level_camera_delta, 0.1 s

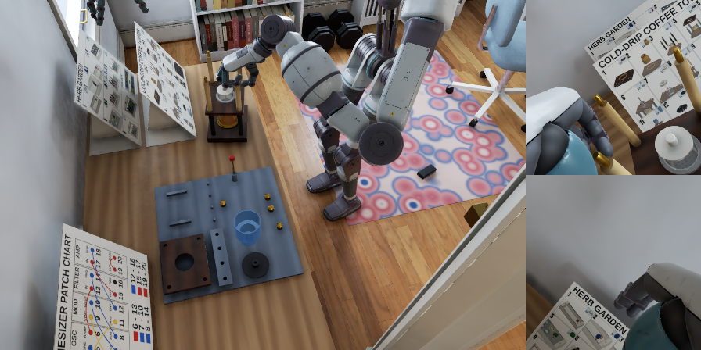R -440 700 1150, 0 100 0, -91 0 -41, 119, tips 21 -14 152, 30 130 154, 6 130 155. L -90 903 1038, -6 100 -3, 99 7 16, 13, tips 25 -35 133, 26 -82 135, 9 -55 93. Base. Camera 1162, 0 80 60, 100 1 0

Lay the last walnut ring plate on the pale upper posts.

R500500500t500500500i500500500m500500500 L500465500499500500499t500500500i500500500m500500500 B500500500
